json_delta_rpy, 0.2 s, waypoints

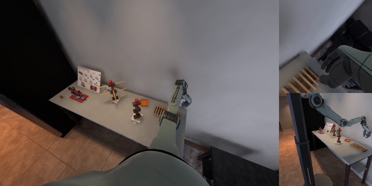R 780 -127 238, -5 16 -99, 14 -97 -17, 18, tips 19 38 149, 31 75 150, 8 74 150, -14 48 80. Base. Head 23 46. Camera 104 32 968, 64 27 -72, 39 -92 0

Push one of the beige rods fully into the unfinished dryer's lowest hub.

{"arm": {"position": {"x": 2.6, "y": -30.0, "z": -6.2}, "rotation": {"roll": -1.6, "pitch": -1.3, "yaw": -7.5}, "grip": 0.15, "thumb": {"thumb_x": 0.1, "thumb_y": 0.0, "thumb_z": 0.0}, "index": {"index_x": 0.0, "index_y": -0.1, "index_z": 0.0}, "middle": {"middle_x": 0.0, "middle_y": 0.3, "middle_z": 0.2}, "ring": {"ring_x": -0.8, "ring_y": 0.0, "ring_z": -0.1}}, "base": {"forward": 0.0, "left": -0.1, "turn_left": 0.0}}
